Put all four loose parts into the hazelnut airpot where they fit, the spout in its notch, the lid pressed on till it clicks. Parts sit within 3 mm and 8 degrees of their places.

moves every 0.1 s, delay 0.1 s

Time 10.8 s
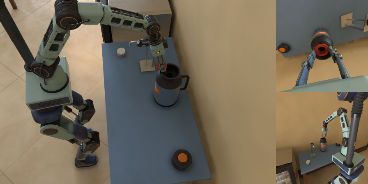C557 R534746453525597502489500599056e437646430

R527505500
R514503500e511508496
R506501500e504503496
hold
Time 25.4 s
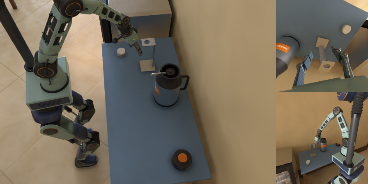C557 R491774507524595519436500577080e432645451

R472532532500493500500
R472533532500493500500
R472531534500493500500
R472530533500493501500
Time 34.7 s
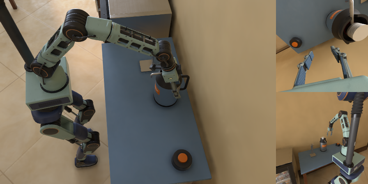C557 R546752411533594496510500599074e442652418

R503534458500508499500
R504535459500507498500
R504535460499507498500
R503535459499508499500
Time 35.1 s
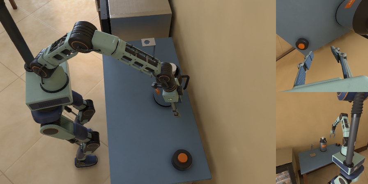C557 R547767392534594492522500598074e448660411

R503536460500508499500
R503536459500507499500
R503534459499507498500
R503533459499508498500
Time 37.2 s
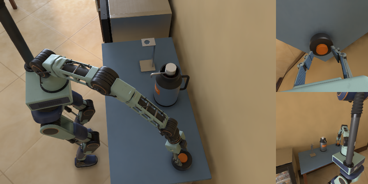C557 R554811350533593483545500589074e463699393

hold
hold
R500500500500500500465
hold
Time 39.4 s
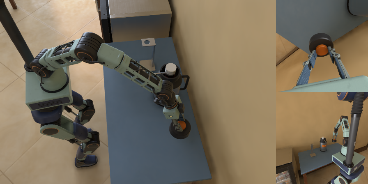C557 R549771384536593490526500597048e448660409

R495459536500493500500
R494459535500493500500
R495459536500493500500
R495460536501494500500
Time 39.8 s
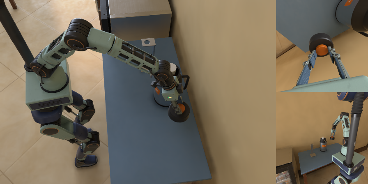C557 R547753399538592494515501599048e440651416

R495462538501494501500
R494463539500493501500
R494466540500493500500
R494468543500493500500
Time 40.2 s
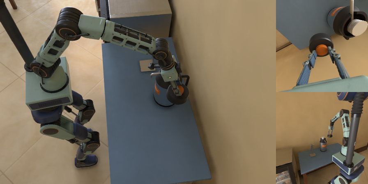C557 R544736416537593498506500600048e433645422

R494475546500494500500
R495482549500494500500
R495492551500493500500
R495501550501493500500
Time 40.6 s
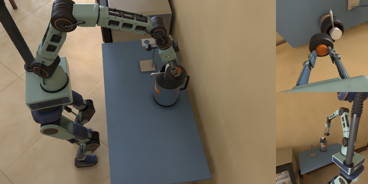C557 R542727437537593501496501600048e430642429

R495506540501495500500
R497507528500497500500
R498504515500498500500
R499502506501499500500
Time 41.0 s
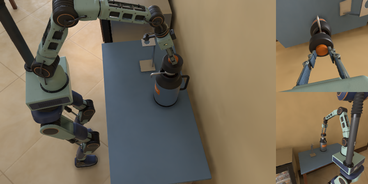C557 R540729453537593503489501599048e431642432

R499500501
R500500500
hold
hold
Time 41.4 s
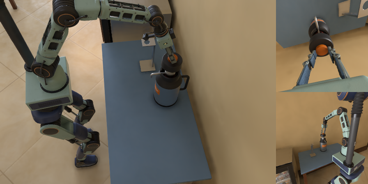C557 R540729453537593504489500599048e431642432

hold
R499509500
R500518500
R500524500
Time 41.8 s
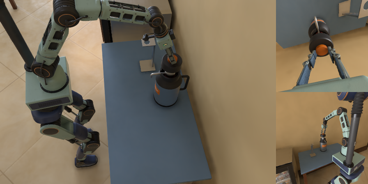C557 R540733453537593504489500599048e432643432

R499524500
R499518500
R500511500
R500508500
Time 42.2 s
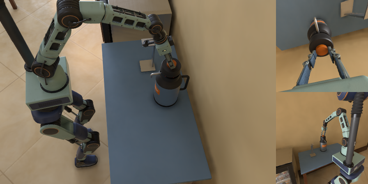C557 R540742453537593504489500599048e434644432

R500508500
R500508500
R500508500
R499509500
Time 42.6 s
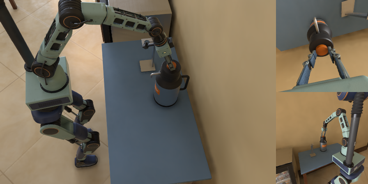C557 R540744453538592504489500599048e435645432

R499512500
R499513500
hold
hold
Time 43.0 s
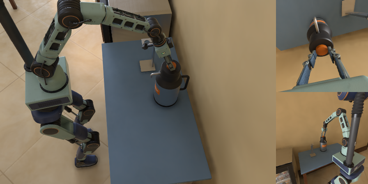C557 R540744453539592504489500599048e435645433

R500508500
R500504500
R500501500
R500498500e501501496
hold
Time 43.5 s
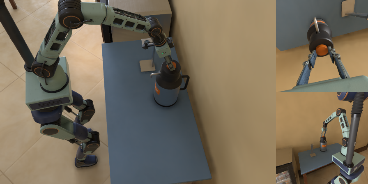C557 R540744453537593504489500599048e435645432

R500497500
hold
hold
R499499500
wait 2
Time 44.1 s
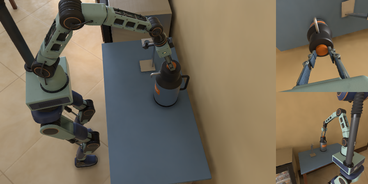C557 R540744453537593504489500599048e435645432

hold
R500500500500500500522
hold
R499500500
hold
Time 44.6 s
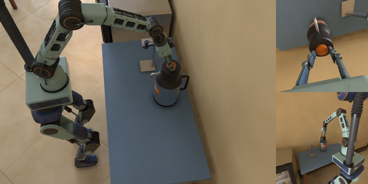C557 R540744453537593504489500599065e435645432

hold
hold
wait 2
R500489500
R499476500
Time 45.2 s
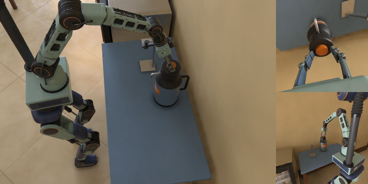C557 R540743453537593504489500599070e435645432

R494464499
R490458499
R488454498
R487456498
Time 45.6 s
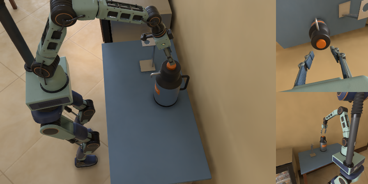C557 R536725453537593504489500599070e426640432

R490467499
R494478500
R498489500
hold
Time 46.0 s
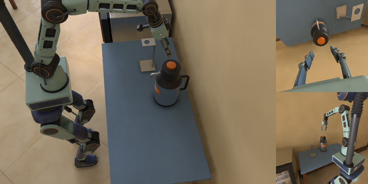C557 R533714453537593504489500599070e421638432

hold
hold
hold
hold
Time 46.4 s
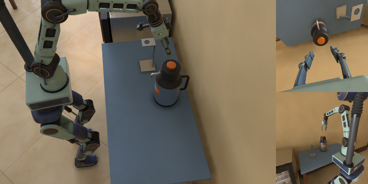C557 R533714453537593504489500599070e422638432

hold
hold
hold
hold
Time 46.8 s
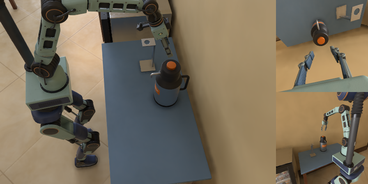C557 R533714453537593504489500599070e422638432

done
